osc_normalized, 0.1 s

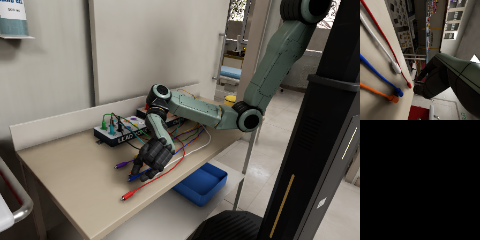R 67 557 53, -24 74 -62, -97 -23 10, 8, tips 20 37 149, 21 76 150, 8 52 90, -13 48 79. Base. Camera -378 748 424, 76 -51 -40, -52 -85 9

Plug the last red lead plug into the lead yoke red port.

[-0.011, 0.015, -0.031, 0.028, 0.003, 0.060, 0.86, 0.000, 0.000, 0.000, 0.000, 0.000, 0.000, 0.000, 0.000, 0.000, 0.000, 0.000, 0.000, 0.000, 0.000, 0.000]
